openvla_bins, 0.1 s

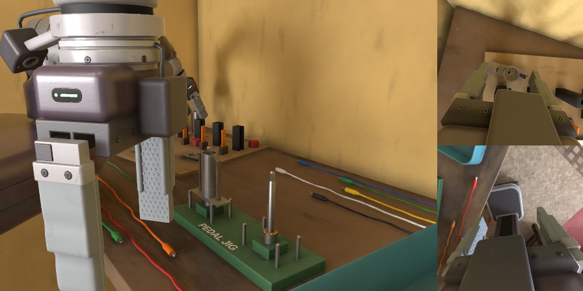R -68 65 282, 1 97 25, -29 24 -93, 94. L -78 -106 1277, 39 75 53, 65 18 -74, 77. Base. Camera 304, -1 -97 -25

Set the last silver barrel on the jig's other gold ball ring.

128 128 128 128 128 128 255 128 129 128 128 128 128 208 128 128 128
